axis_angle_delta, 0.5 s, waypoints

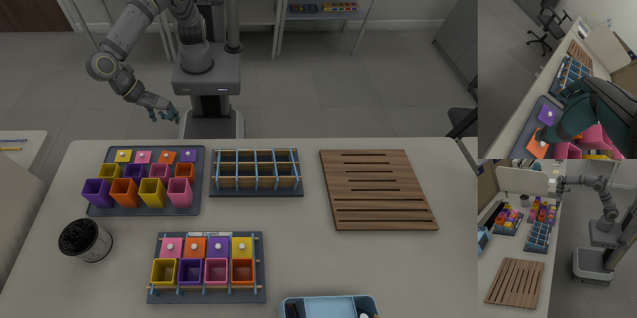R 491 -39 128, -1 0 -100, 14 99 0, 40, tips 13 3 105, 13 74 105, 5 37 63. Base. Camera 1009 188 694, -55 -1 -83, 0 100 -1

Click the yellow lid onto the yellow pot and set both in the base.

position: 2.3 -7.1 -1.6; rotation: -0.01 -0.01 -1.00 33.7; gripper: 0.9; thumb: 0.1 2.1 -0.2; index: 0.1 -2.2 -0.2; middle: 0.0 0.0 0.0
base: 0.0 0.0 0.0
